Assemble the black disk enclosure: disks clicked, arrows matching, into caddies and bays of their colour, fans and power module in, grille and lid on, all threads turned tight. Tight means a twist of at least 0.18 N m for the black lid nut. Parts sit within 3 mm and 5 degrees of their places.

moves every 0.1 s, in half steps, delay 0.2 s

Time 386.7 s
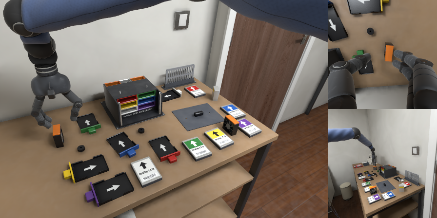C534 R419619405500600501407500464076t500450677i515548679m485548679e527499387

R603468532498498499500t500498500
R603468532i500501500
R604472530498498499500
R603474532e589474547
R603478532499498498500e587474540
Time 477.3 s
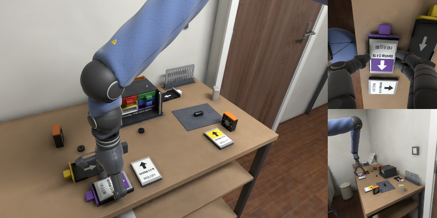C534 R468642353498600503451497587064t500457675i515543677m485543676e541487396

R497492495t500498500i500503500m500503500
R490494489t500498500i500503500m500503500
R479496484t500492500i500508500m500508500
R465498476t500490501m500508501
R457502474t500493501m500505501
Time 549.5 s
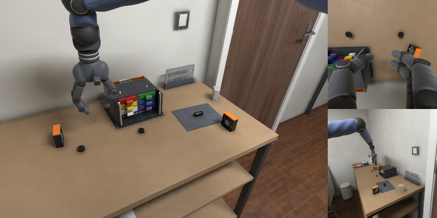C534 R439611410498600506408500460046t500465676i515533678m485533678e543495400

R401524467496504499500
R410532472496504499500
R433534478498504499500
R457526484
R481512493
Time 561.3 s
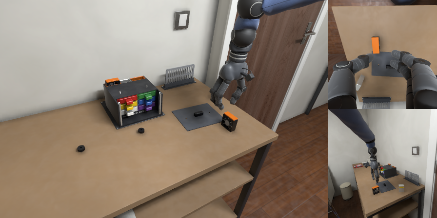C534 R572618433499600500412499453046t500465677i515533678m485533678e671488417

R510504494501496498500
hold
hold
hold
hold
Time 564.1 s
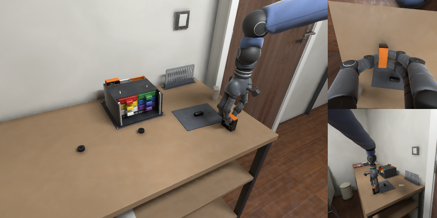C534 R576629432500600500414500449018t500481676i515522678m485522678e674498418

R463424515500516500500e475464502
R444416524500524500500e455458507
R434416530501530498500e444460510
R427418534500532500500e435464510
R427420534500532500500
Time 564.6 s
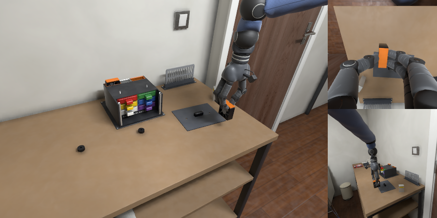C534 R567613437499600500408500461018t500481676i515522678m485522678e666489419

R425422534500534500500
R420428535500536500500e420454504
R413442539500538500500e404448501
R408454544500540500500e400466504
R403470546502544501500e398494510
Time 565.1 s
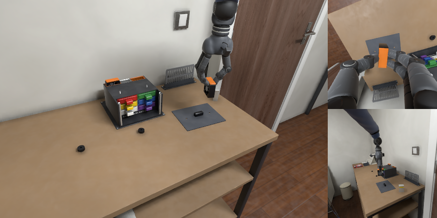C534 R547594447500600500400500492018t500481676i515522678m485522678e646477420

R400486548502546501500e396512511
R401494546502544501500e392518508
R401496546502544501500e384506500
R399498545502544501500e380500493
R399498545502544501500e378512490
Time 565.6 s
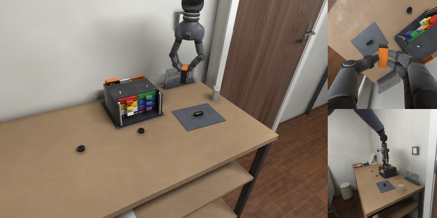C534 R521590460500600499405500531018t500481676i515522678m485522678e617476421

R400502548502546501500e378534490
R400506548502546501500e375546487
R400508548504544501500e368552481
R403510546504544501500e363552472
R410512542502540501500e358548458
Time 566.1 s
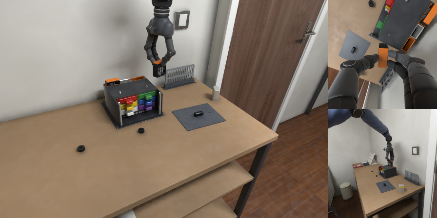C534 R492591474500600499429501570018t500481676i515522678m485522678e584483417

R422512537502534501500e363554453
R446512525504524501500e400550463
R472514511504514501500e441546480
R493508504e471532492
Re483518495
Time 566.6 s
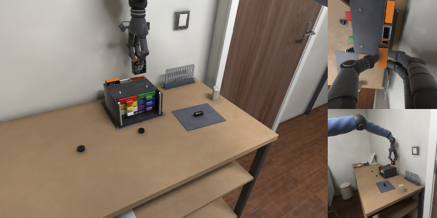C534 R475595482500600499450501586018t500481676i515522678m485522678e557493408

hold
hold
Rt500532483i500472488
hold
hold
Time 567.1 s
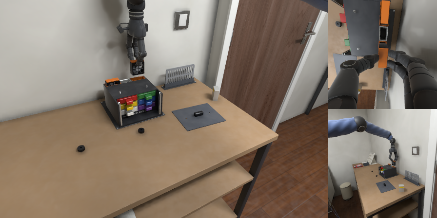C534 R474595483500600500450500587018t500481676i515522678m485522678e557493408

R503500495
hold
hold
hold
R501504496500502500500
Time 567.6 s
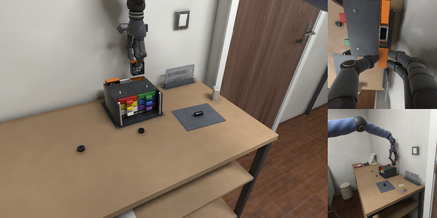C534 R475596483500600500450500587018t500481676i515522678m485522678e558493409

R501512496
R501520496500502500500
R501526496
R501532496
R503538495
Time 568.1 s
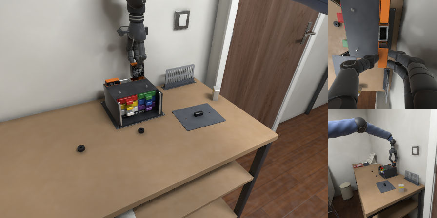C534 R474600483500600500451500587018t500481676i515522678m485522678e558496409

R502542494
R502542494
R502536494
R502532494
R502538494
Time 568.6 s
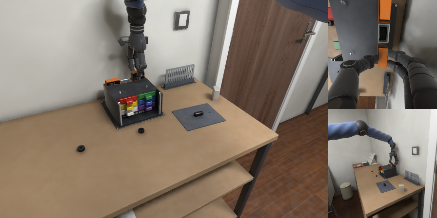C534 R475610483499600501451499587018t500481675i515521677m485522677e559502411

R501538496t500533482i500473489m500473489
hold
R502518494
hold
hold
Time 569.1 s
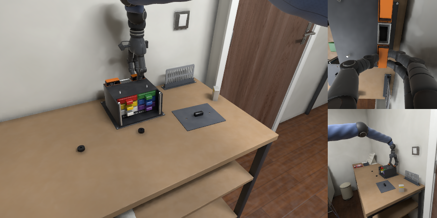C534 R475613483499600501451499587018t500481675i515521677m485522677e558505411

R501506496t500517493i500486496m500486496
R501498496t500501500i500499500m500499500
R502496494t500499500i500501500m500501500
R502494494t500498500i500503500m500503500
R502480494t500497500i500504500m500504500e488496493
R505462495t500491500i500508500m500508500e490480491
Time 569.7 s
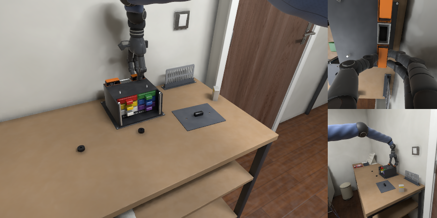C534 R475613483500600500451500587023t500478676i515523678m485524678e558504411

R520450495500496500500t500488500i500509500m500509500e510472501
R540452496500488500500
R570462502500480500500
R594478504500472500500
R610484507500468500500
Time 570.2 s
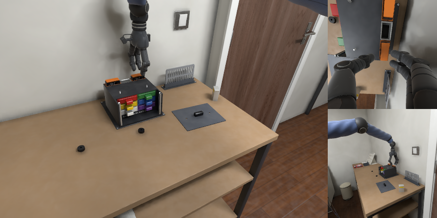C534 R483603483500600500444499583045t500466676i515533678m485533678e569494414

R612486505498466499500e599468524
R611488505498466499500e592470518
R609490504501466498500e591474514
R612494505501466498500e590480512
R612496505498466499500e594496513
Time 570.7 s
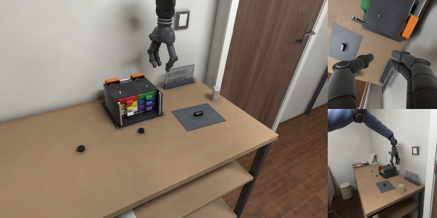C534 R512601485500600501422499562046t500465676i515533678m485534678e599483421

R614502508498466499500e595514515
R612508507500466500500e592510510
R610520507501468498500e583510506
R605526503501468498500e583528508
R600538504501470498500e578540509
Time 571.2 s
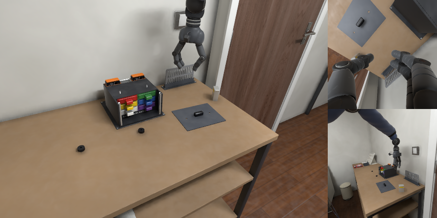C534 R542603488499600500406499535046t500465676i515533678m485534678e626482423

R600548506500470500500e573538505
R594554504498472499500e569548504
R586550502501474498500e563554504
R564536502501482498500e543536501
R541522501500488500500e523518500
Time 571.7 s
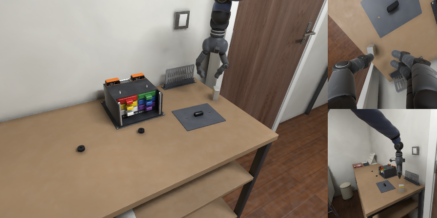C534 R565614489500600500401500512046t500465676i515533678m485534678e648492424

R517508498500494500500
hold
hold
hold
hold
